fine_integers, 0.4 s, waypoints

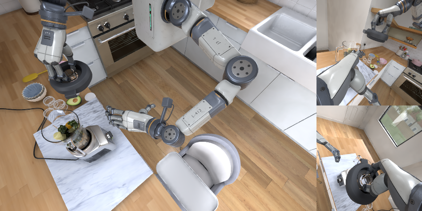R 470 75 1427, 3 -2 -100, 81 58 2, 29, tips 15 23 124, 24 66 126, 5 67 125, -10 43 56, -22 42 51. L 353 236 1303, -34 -78 -52, -86 48 -17, 96, tips 15 37 106, 21 -130 107, 4 -131 108, -12 -131 104, -31 -125 83. Camera 478 535 1825, -34 -38 -86, -77 64 1
46964,7475,142693,14238,27609,-18,2867,1508,2298,12444,2408,6641,12562,507,6689,12463,-995,4320,5567,-2194,4198,5056,35332,23641,130264,10351,-19765,7845,9600,1534,3663,10569,2071,-13007,10652,392,-13073,10810,-1225,-13135,10447,-3097,-12495,8325

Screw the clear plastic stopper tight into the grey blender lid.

54075,10685,139103,15223,26798,-188,1374,1908,5598,11244,2108,4641,11862,529,5321,11962,-1007,4343,5554,-2158,4199,5048,35336,23663,130269,10348,-19760,7850,9600,1527,3672,10557,2076,-13004,10657,354,-13037,10808,-1218,-13132,10452,-3083,-12547,8379
